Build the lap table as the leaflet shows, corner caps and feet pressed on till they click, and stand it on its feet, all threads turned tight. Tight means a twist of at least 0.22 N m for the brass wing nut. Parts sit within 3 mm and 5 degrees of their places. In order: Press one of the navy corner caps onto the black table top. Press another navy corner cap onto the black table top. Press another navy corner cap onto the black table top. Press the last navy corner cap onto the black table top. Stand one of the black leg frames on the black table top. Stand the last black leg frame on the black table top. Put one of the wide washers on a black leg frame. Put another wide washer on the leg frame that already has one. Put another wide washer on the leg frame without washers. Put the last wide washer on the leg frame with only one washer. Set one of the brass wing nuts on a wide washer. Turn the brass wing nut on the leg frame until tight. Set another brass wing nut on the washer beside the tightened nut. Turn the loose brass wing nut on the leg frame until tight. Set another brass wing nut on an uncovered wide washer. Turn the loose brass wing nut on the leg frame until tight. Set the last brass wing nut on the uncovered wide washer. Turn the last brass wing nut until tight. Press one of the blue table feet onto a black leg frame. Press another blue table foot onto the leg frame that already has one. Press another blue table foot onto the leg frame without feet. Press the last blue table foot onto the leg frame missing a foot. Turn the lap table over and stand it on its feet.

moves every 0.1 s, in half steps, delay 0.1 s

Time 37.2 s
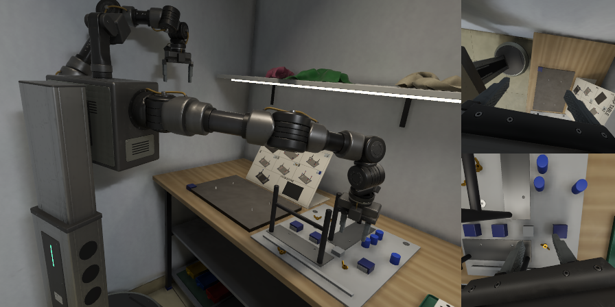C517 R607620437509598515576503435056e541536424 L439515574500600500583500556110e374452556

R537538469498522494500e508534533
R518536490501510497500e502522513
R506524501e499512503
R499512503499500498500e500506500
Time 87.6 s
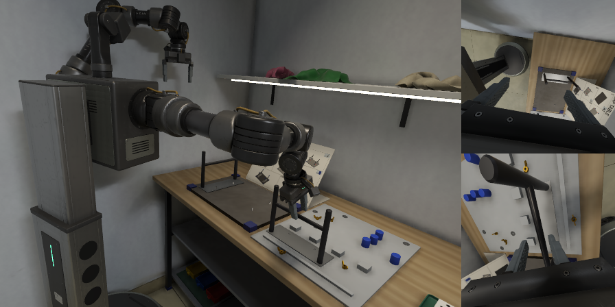C517 R565612453526594521427534440041e517533387 L439515574500600500583500556110e374452556

R500516500
hold
hold
hold
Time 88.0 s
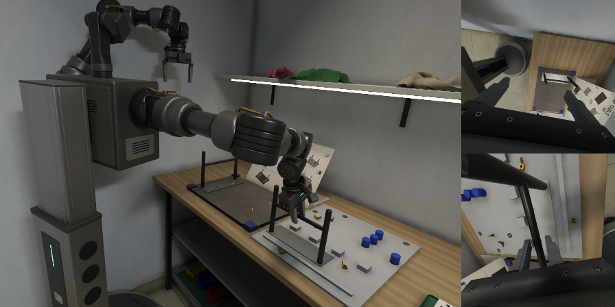C517 R565616454526594521427534440029e517533388 L439515574500600500583500556110e374452556

R500500500502500499472
hold
hold
hold
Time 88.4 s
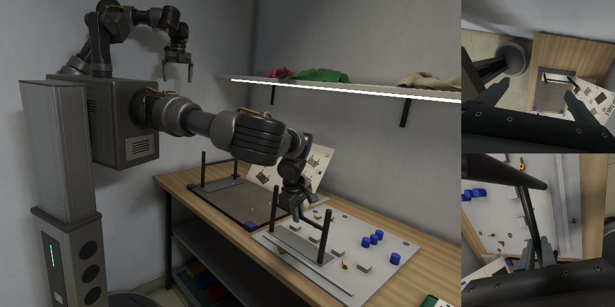C517 R565616453527594522427535441014e517533387 L439515574500600500583500556110e374452556

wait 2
R498484501
R498466504500494500500
R493456522499480498500
R484456543497464499500e517502517
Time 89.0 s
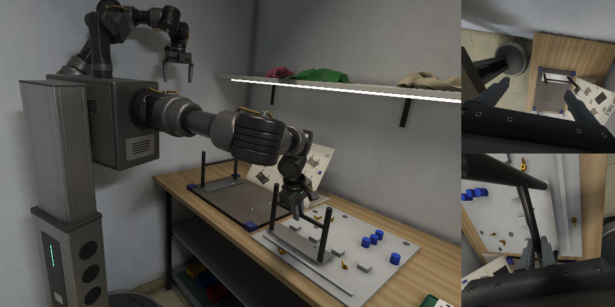C517 R565613454526594522428534439014e517533387 L439516574500600500583500556110e374452556

R474468574496444498500
R467478600497426499500
R465488614500416500500
R467488618502412503500
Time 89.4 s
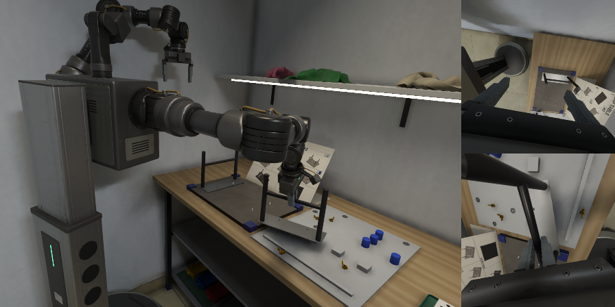C517 R560607468517595528457533416014e523533394 L438515574500600500583500556110e374452556

R467488620504408502500
R464488617503410501500
R466486609502416499500
R469486599502424499500
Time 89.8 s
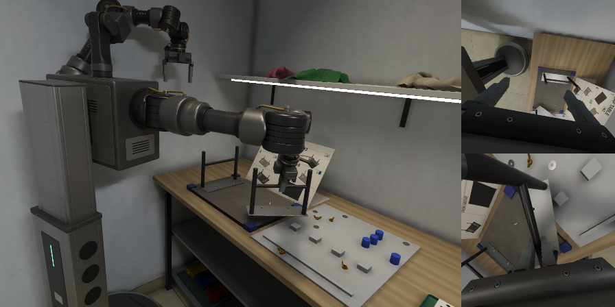C517 R553605493494594533517533407014e536533413 L439515574500600500583500556110e374452556

R476496578503438501500
R482510551503456501500e519498570 Le502500499
R490520521500476500500
R496520505
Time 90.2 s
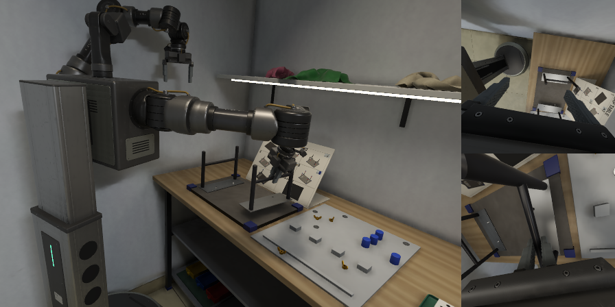C517 R549605509479594527556534425014e544534433 L439516574500600500583500556110e374452556

R499514498
R499506498
hold
R500498500
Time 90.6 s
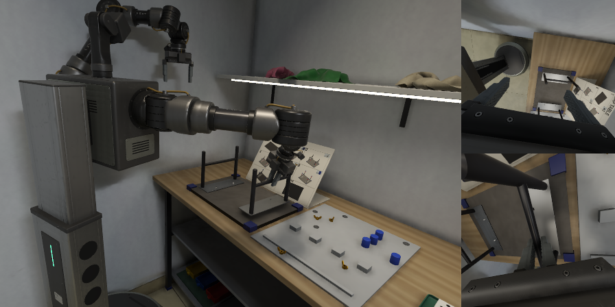C517 R548609510478594526559534427014e544534435 L439515574500600500583500556110e374452556

R500498500
R499498498500498500500
hold
hold
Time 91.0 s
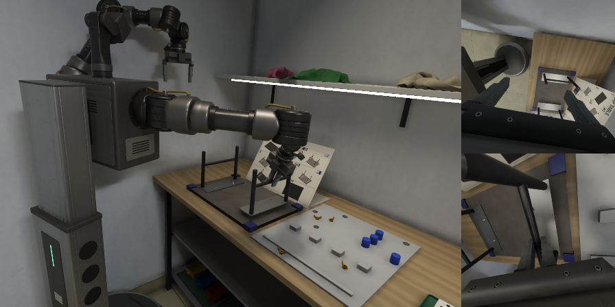C517 R548609510478594526560534427014e544534435 L439516574500600500583500556110e374452556

R498496501
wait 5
R497496499
hold
R499494498
hold
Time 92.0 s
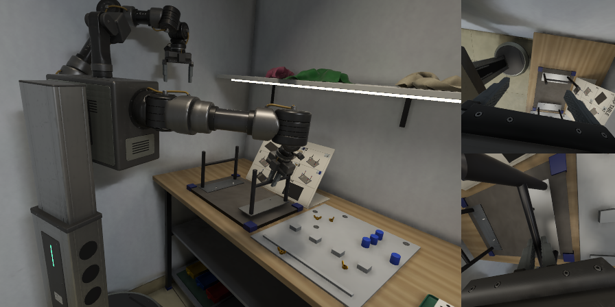C517 R548609510478594526560534427014e544534435 L439516574500600500583500556110e374452556

hold
R500498500
R500502500503500501500
R501504497
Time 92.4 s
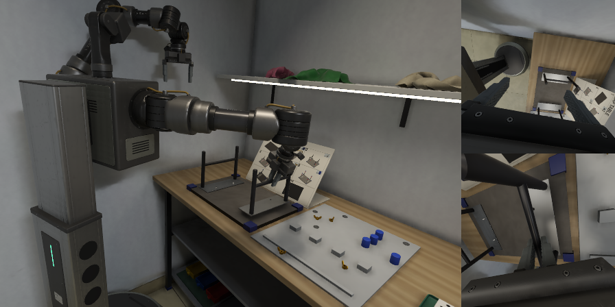C517 R548609510478594526560534427014e544534435 L439516574500600500583500556110e374452556

R501506497
R499506498
R497508499
R499508498
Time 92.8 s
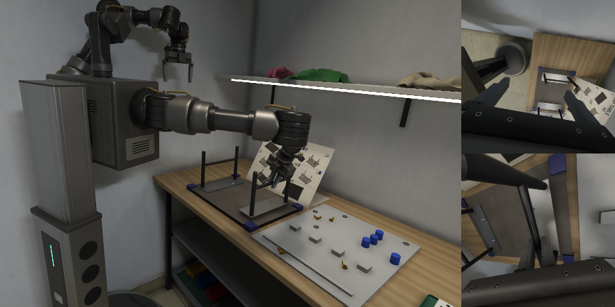C517 R548611510478594527560535428014e544535434 L439515574500600500583500556110e374452556

R500508500
R500506500
R500506500
R499506498
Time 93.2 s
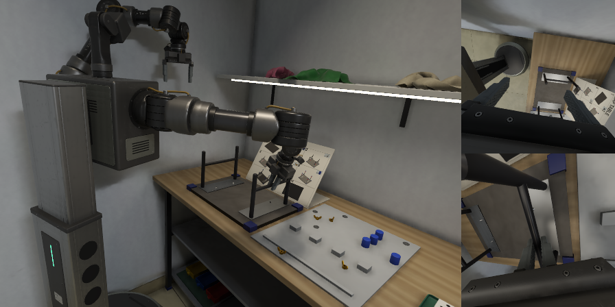C517 R549613510478594527560535428014e544536435 L439516574500600500583500556110e374452556

hold
hold
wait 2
R498500501500500500527
R499496498
